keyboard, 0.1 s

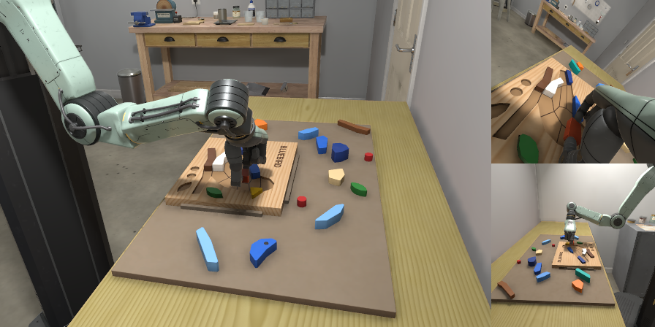R -22 450 782, 1 100 3, 28 -3 96, 19, tips 23 30 129, 23 82 131, 8 54 76, -13 51 67. Base. Camera 509, -2 47 88, 100 4 0

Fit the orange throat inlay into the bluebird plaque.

> x15
